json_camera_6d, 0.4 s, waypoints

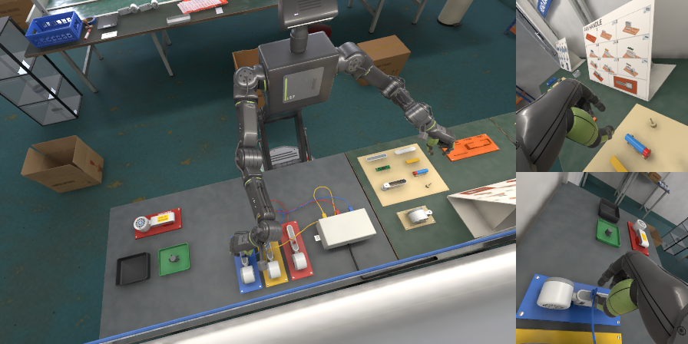R -61 315 904, 3 61 79, -100 -3 6, 7, tips 15 31 124, 16 63 125, 6 43 74, -10 41 65, -22 40 59. L 757 -81 994, 30 65 70, -90 -5 43, 16, tips 15 -25 124, 15 -69 125, 6 -43 74, -10 -40 66, -21 -39 60. Base. Camera 1043, -7 -49 -87
{"right": {"position": [-0.061, 0.315, 0.904], "rotation": [-0.063, 0.789, -0.611, -0.997, -0.029, 0.065], "gripper": 0.007, "thumb": [0.015, 0.031, 0.124], "index": [0.016, 0.063, 0.125], "middle": [0.006, 0.043, 0.074], "ring": [-0.010, 0.041, 0.065], "little": [-0.022, 0.040, 0.059]}, "left": {"position": [0.757, -0.081, 0.994], "rotation": [-0.321, 0.757, -0.570, -0.899, -0.054, 0.435], "gripper": 0.016, "thumb": [0.015, -0.025, 0.124], "index": [0.015, -0.069, 0.125], "middle": [0.006, -0.043, 0.074], "ring": [-0.010, -0.040, 0.066], "little": [-0.021, -0.039, 0.060]}, "base": [0.000, 0.000, 0.000]}

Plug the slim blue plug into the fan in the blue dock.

{"right": {"position": [-0.060, 0.317, 0.904], "rotation": [-0.063, 0.790, -0.610, -0.997, -0.029, 0.065], "gripper": 0.002, "thumb": [0.015, 0.035, 0.124], "index": [0.015, 0.060, 0.125], "middle": [0.006, 0.043, 0.074], "ring": [-0.010, 0.041, 0.066], "little": [-0.021, 0.039, 0.060]}, "left": {"position": [0.757, -0.081, 0.994], "rotation": [-0.321, 0.757, -0.569, -0.899, -0.054, 0.435], "gripper": 0.016, "thumb": [0.015, -0.024, 0.124], "index": [0.015, -0.068, 0.125], "middle": [0.006, -0.043, 0.074], "ring": [-0.010, -0.040, 0.066], "little": [-0.022, -0.039, 0.059]}, "base": [0.000, 0.000, 0.000]}
